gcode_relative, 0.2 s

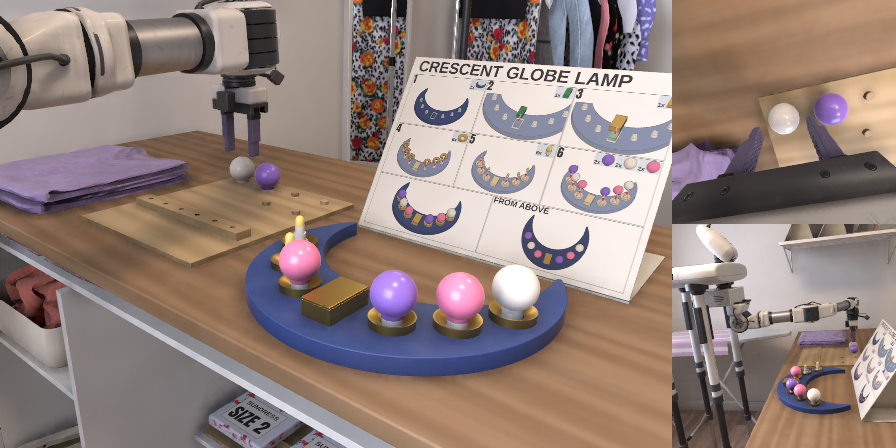R 826 325 78, 0 0 -100, 2 -100 0, 60. Base. Camera 72 -578 337, 71 61 -34, 66 -75 1

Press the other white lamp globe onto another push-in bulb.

G91 G1 X0.0 Y0.2 Z-12.0
